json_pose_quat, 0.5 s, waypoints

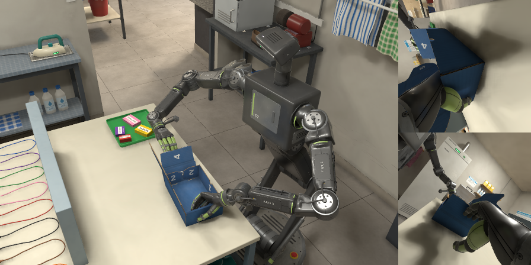R 412 -244 81, 14 69 -71, 15 69 70, 71, tips 15 4 125, 21 90 125, 4 91 125, -12 91 122, -28 92 108. L 511 88 28, 79 -7 -60, 21 96 17, 5, tips 15 -33 124, 21 -54 125, 4 -53 124, -12 -50 122, -27 -52 109. Base. Camera 1084 892 1180, -47 -65 -60, -81 59 0
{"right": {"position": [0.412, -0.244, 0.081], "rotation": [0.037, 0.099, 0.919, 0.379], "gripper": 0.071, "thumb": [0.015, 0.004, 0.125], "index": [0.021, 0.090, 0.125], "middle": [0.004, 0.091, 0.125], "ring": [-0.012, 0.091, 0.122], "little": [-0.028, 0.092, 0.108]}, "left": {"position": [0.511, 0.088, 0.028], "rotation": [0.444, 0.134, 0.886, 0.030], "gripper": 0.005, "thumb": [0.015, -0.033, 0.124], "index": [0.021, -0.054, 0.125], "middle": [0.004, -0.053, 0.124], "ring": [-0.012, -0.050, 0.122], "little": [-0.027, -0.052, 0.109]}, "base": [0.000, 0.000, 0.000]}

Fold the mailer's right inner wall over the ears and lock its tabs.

{"right": {"position": [0.429, -0.168, 0.093], "rotation": [0.039, 0.097, 0.909, 0.404], "gripper": 0.055, "thumb": [0.015, 0.012, 0.124], "index": [0.021, 0.084, 0.125], "middle": [0.004, 0.086, 0.125], "ring": [-0.012, 0.085, 0.122], "little": [-0.028, 0.086, 0.109]}, "left": {"position": [0.512, 0.089, 0.021], "rotation": [0.456, 0.131, 0.880, 0.036], "gripper": 0.000, "thumb": [0.016, -0.046, 0.119], "index": [0.020, -0.048, 0.123], "middle": [0.004, -0.051, 0.123], "ring": [-0.012, -0.049, 0.121], "little": [-0.028, -0.052, 0.109]}}
